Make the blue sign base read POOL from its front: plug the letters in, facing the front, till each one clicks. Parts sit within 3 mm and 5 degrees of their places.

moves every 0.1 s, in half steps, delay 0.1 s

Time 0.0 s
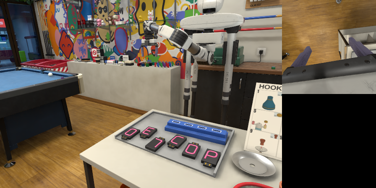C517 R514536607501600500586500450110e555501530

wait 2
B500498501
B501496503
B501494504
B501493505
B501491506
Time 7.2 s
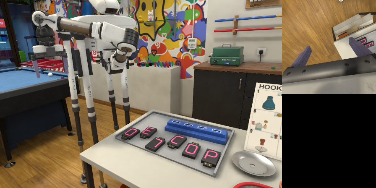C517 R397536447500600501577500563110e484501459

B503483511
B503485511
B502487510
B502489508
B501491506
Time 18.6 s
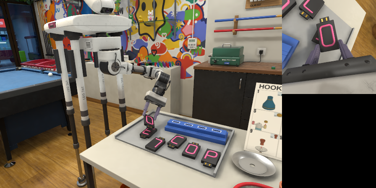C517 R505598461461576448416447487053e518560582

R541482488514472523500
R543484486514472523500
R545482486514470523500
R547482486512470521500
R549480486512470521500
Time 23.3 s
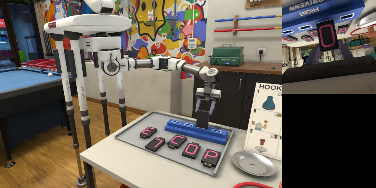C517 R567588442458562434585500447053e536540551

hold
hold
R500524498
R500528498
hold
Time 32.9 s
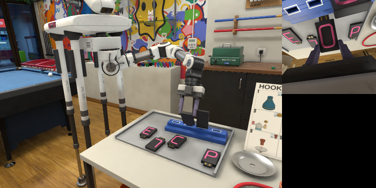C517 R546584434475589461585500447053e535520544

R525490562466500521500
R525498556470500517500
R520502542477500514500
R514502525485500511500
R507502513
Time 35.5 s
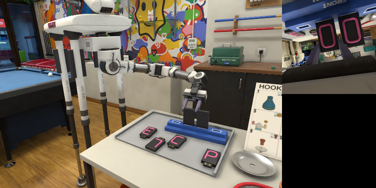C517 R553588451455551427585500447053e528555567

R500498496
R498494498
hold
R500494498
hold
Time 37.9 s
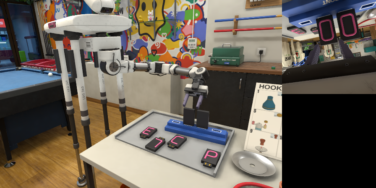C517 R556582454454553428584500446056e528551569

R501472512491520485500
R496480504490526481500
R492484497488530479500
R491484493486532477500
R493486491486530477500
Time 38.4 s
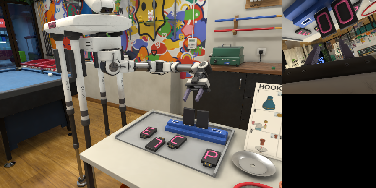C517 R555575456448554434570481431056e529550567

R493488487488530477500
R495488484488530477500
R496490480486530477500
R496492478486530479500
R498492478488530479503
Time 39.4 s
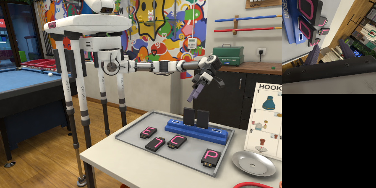C517 R554571445440563451508444418059e536548548

R505500464486530477500
R505502462486530477500
R505502462488530477503
R506504460488530477500
R508506459486528477500
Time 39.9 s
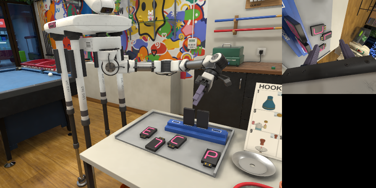C517 R555571435442570459474436428059e538545535

R508508459486528477500
R510510459488530477504
R510510459488530477500
R510512457486530477500
R512514459486530477500
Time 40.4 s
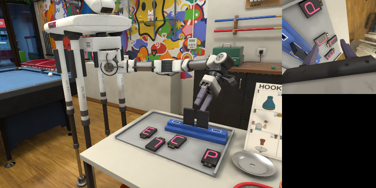C517 R557573424447577465443437448064e539542521

R512516459488528477500
R512518457488528477500
R512518457486530477500
R514520459486530477500
R516522461486528477500
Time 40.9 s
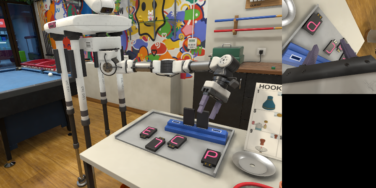C517 R560579412455584469418448478064e536541504

R514524461486528477500
R514526461488530477500
R513528463488530477500
R515530465486530477500
R515532467486528477500
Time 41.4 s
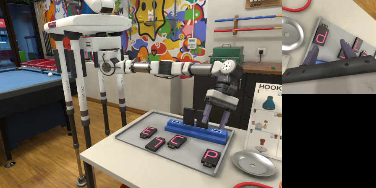C517 R563585403463588469407463505064e533541495

R515534469486528477500
R515536471486530475500
R512538473486530477500
R514540477488530477500
R512542481488528477500
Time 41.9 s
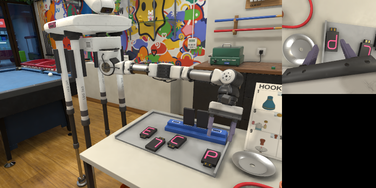C517 R567594395473590466407485534064e530544489

R514542483488526477500
R511540487488526481500
R507530491491520485500
R505518494493512489500
R502508498
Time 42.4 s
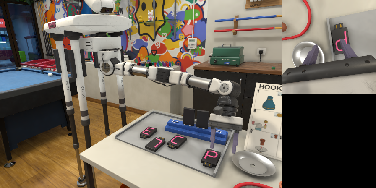C517 R570604391481591462416505554064e529549488

hold
hold
R502518502500500500500
R502534502
R500534502
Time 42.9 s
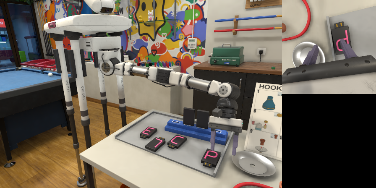C517 R570608392482590461417507555064e529551489

R500522500
R496512504
R491508505
R487506507
R485506509
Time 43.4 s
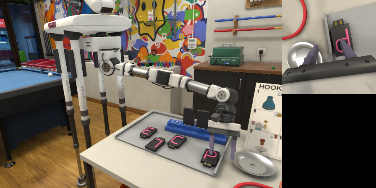C517 R569611392482590461417507555063e530553490

R485506509
R487506509
R487504509
R487500509
R489490513
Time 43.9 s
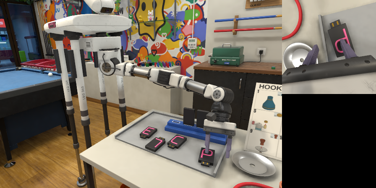C517 R566611395482590461417507555064e532554496

R490480519502500502500
R483478537505500507500
R478484548507500511500
R485492537
hold
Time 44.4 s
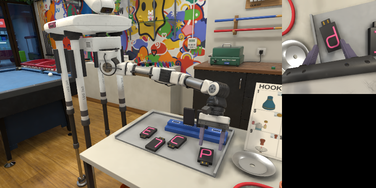C517 R561607404477591464417501555064e535553506

hold
hold
R500500500500500502508
hold
hold
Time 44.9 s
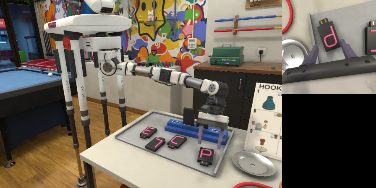C517 R561607404476590464417500555064e535553506

hold
R500502500
R498506502500492500500
R496514504500484500500
R496522504500480500500
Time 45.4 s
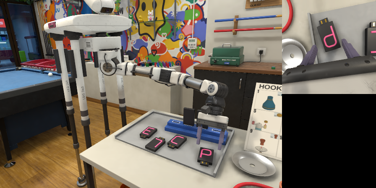C517 R561608404478590464415500552072e535554507

R496530504500482500500
R496530502500490500500
R500524502
R500514500
hold
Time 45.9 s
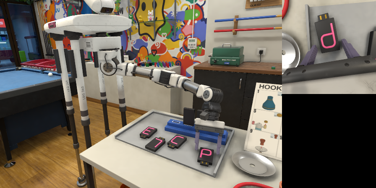C517 R560614405482590462410500543072e535557511

hold
R500498500500498500470
hold
R500500500
hold
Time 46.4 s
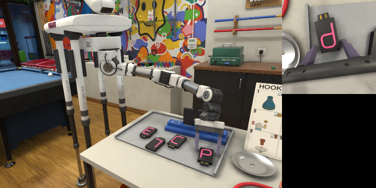C517 R560615405482591462409500542068e535557511

hold
hold
R500498500
R500486500
R500472500
R500460500
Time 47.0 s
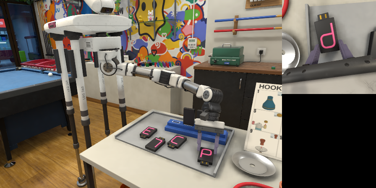C517 R560614405482591462409500542053e535557511

R500456500
R500472500
R500488500
hold
R500500500
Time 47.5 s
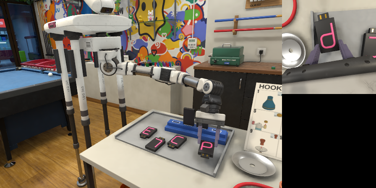C517 R560606405482591462409500542053e536553511

hold
R498500502502496502500
R498500502503490506500
R496498504507482513500
R492496503508474519500
R492494503510470521500
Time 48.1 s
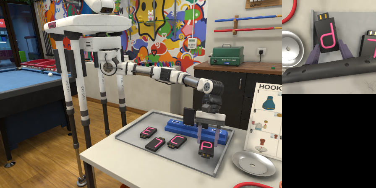C517 R559606405480591463407494536053e536553511

R492492503512470521500
R492490503512470521500e497504492
R494488503510468521500e498504496
R492488503510468523500
R494482503512468523500
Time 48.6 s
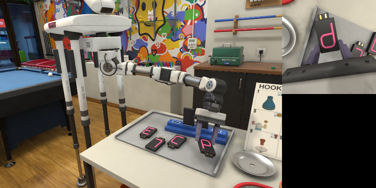C517 R557603406472590466404472504053e536552509

R494482503512468521500
R494482501512470521500
R494480501510470521500
R496478502510468523500
R498478504512468523500
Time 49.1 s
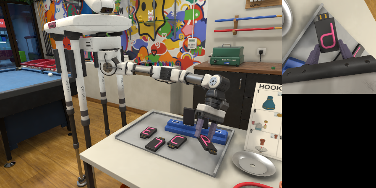C517 R556599407465587466414456476053e536551507

R498478504512470521500
R498476502510470521500
R500476504510468521500
R502476504512468521500
R502476504512468523500
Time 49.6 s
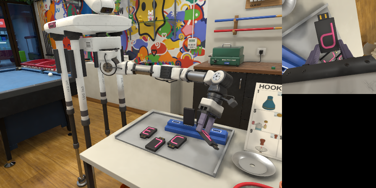C517 R555593407458583464435445448053e536549508

R502476504510470523500
R504476504510470521500
R505476507512468521500
R507478507512468521500
R509478509510470521500
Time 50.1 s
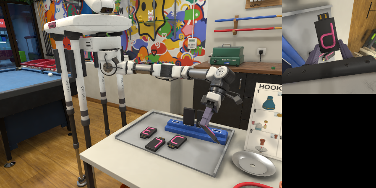C517 R556586409452578460465442427053e537547509

R509478509510470521500
R511480511510468523500
R513482511512468523500
R515484513512468523500
R517484514512470521500
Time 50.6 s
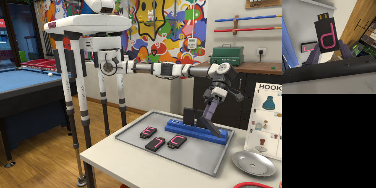C517 R559581411450573454500447415053e537546513

R519486516510470521500
R518490518510468521500
R520492520510468521500
R522494520512470521500
R526496524512468521500
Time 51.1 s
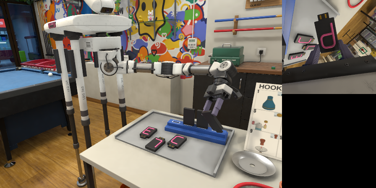C517 R564578416450568447534459415053e538546518

R526498526510468523500
R528502529510468523500
R529506531512470521500
R531508533512470521500
R533510535512468521500
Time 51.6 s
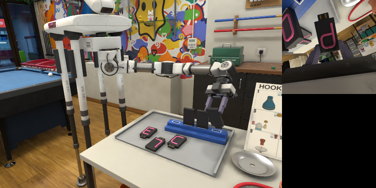C517 R572578423453565440566481428053e539546527

R535516537510468521500
R533516537510472519500
R527514531509478515500
R518508520505486510500
hold
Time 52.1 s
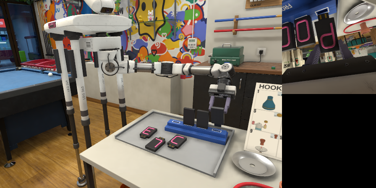C517 R580581431458563435583498445053e538547532

R504502502
hold
R500500500
R498500500498498502500
R500500500489498507500
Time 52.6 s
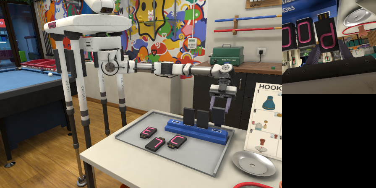C517 R581582433458563434585500447053e538548532

R500500500479500514500
R500502500472500518500
R500504498472500516500
R500504500483500511500
R500506500
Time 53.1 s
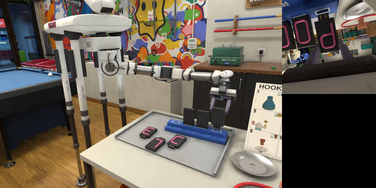C517 R581583433452543424585501447053e537557532

R500506500
R500508500
R500510500
R500512500
R500518500
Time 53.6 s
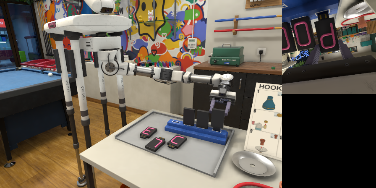C517 R581584433452542423585501447053e537558532

R500522500
R500524500
R500524500
R500522500
R500528500
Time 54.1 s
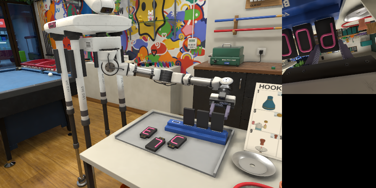C517 R581589433452542423585501447053e536560531

R500530498
hold
hold
R500512498
R500498498
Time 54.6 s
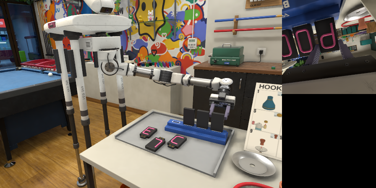C517 R581589433452541422585501448053e536561531

R500494498
hold
R500494500
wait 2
R500496500
R500500500500500500510
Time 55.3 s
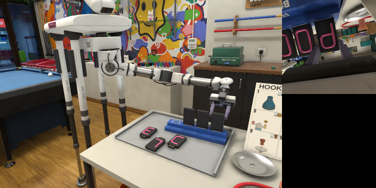C517 R581589432452542423585501447053e536560532

R500500500500500500503
R500500500
hold
hold
hold
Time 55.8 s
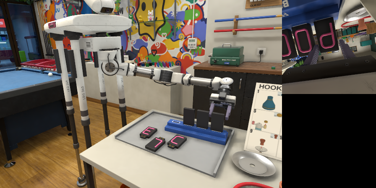C517 R581589432452542423585501447056e536560531

hold
hold
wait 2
R502496504
R505490509
R511480517
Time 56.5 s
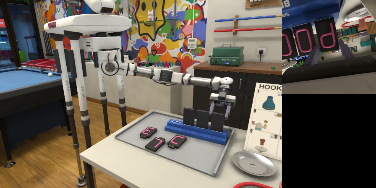C517 R581588433452542423585501447056e536560531

R514472523502500498500
R516466528506500497500
R514464527511502493500
R504468520517502487500
R495474512524502482500
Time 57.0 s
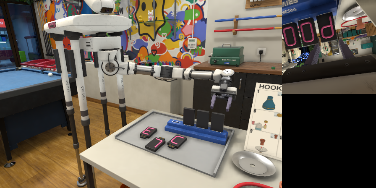C517 R585580439453548426585501447056e537554534

R482480504530500481500
R472486498532500479503
R463490493534502477500
R455494488534502477506
R443498481532502477500
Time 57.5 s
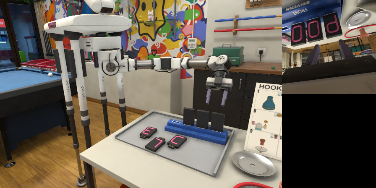C517 R578576439465575444584499446056e538540539

R438502478532502477504
R432506476534502479500
R426508473534502479503
R420510469532502477500
R418512469532502477500
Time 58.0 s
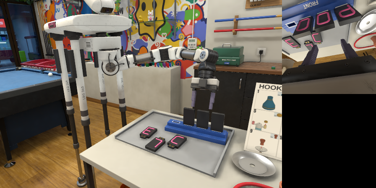C517 R560578433482594470583498444067e537524536

R416516468534500477500
R416518468534500477505
R414520468532502479500
R414520468532502479500
R418524469534502479500e475488395
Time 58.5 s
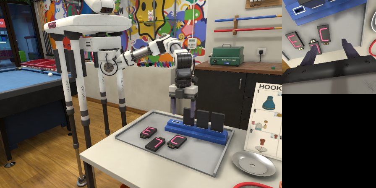C517 R537582425503600499582497442072e533509518

R420526469534502477500e478516392
R424528471532502477500e472524389
R428528475532502477500
R434528478532500479500
R439530481534500479500e441516392
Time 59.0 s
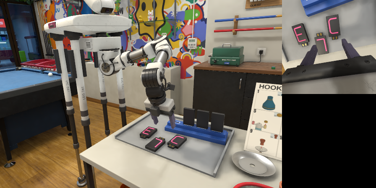C517 R517589418524593529580497440072e525510489

R449534485534502477500e437520400
R457536490532502477500
R466536495532502477500
R476536500532502479500
R486534503528502480500e449538443
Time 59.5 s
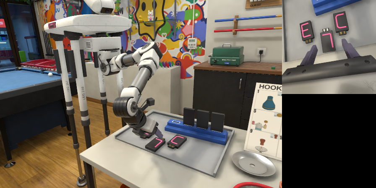C517 R505599416543573554579499439072e509517464

R493528505524500484500e456530456
R498520504517500489500
R500514504511500493500
hold
hold
